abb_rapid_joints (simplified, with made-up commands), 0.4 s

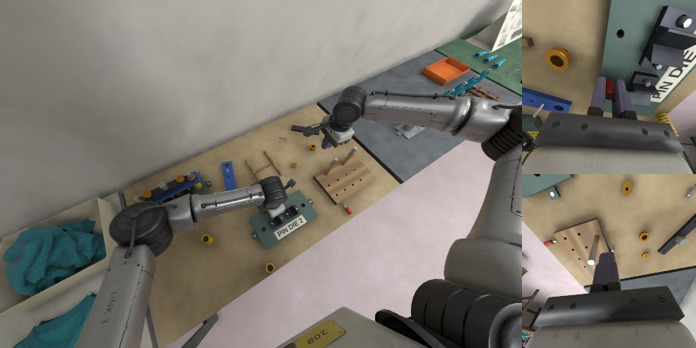R joints 103 68 -116 108 90 -75 -52, 470 -401 195, 0 0 -100, 100 0 0, 0. L joints 70 -3 -102 90 70 -79 13, 377 -134 50, 0 0 -100, -99 -11 0, 14. Torso joints 370. Base. Head -24 62. Camera 218 -26 700, 42 -19 -89, -41 -91 0
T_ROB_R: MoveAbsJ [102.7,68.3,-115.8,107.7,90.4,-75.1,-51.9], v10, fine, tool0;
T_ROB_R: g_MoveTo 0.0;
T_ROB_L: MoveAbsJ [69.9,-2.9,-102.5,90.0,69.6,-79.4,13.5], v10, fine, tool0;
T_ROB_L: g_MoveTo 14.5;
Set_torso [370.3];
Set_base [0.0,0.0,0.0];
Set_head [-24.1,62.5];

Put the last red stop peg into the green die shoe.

T_ROB_R: g_MoveTo 34.0;
T_ROB_L: MoveAbsJ [69.8,-3.0,-102.5,90.0,69.5,-79.4,13.5], v10, fine, tool0;
T_ROB_L: g_MoveTo 24.5;
Set_base [0.0,-0.1,0.0];
